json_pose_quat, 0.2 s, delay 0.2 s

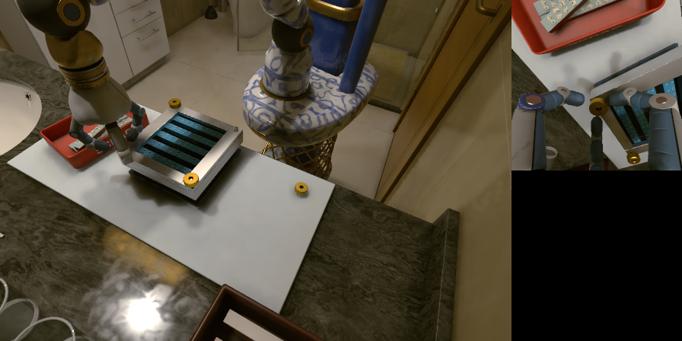R 588 -9 83, 0 0 -100, -69 72 0, 39, tips 0 -28 133, 23 14 132, -24 14 133. Camera 722 414 481, -51 -39 -77, -65 76 4
{"arm": {"position": [0.588, -0.009, 0.083], "rotation": [0.001, -0.373, 0.928, 0.002], "gripper": 0.039, "thumb": [0.000, -0.028, 0.133], "index": [0.023, 0.014, 0.132], "middle": [-0.024, 0.014, 0.133]}}

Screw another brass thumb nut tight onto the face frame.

{"arm": {"rotation": [0.004, -0.395, 0.919, -0.002], "gripper": 0.035, "thumb": [0.000, -0.024, 0.133], "index": [0.021, 0.013, 0.132], "middle": [-0.022, 0.013, 0.133]}}
